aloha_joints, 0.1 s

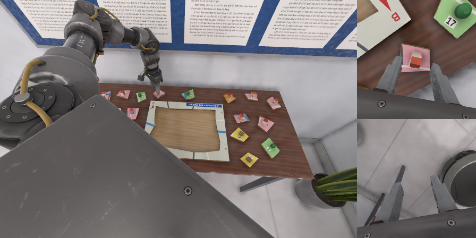R joints 96 70 -123 107 -63 -6 -142, 399 -498 883, 1 0 -100, -100 6 -1, 44. L joints 86 56 -124 71 -54 9 99, 502 558 832, 0 0 -100, 18 98 0, 44. Torso joints 793. Base. Head 40 57. Camera 103 45 1475, 41 35 -84, 64 -77 0
[1.506, 0.972, -2.160, 1.242, -0.945, 0.158, 1.724, 0.40, 1.668, 1.228, -2.144, 1.874, -1.094, -0.109, -2.472, 0.40, 0.793, 0.000, 0.000, 0.000, 0.699, 0.999]

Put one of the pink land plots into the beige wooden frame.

[1.424, 0.924, -2.150, 1.155, -0.885, 0.172, 1.709, 0.40, 1.668, 1.228, -2.144, 1.876, -1.094, -0.110, -2.472, 0.40, 0.793, 0.000, 0.000, 0.000, 0.699, 0.999]
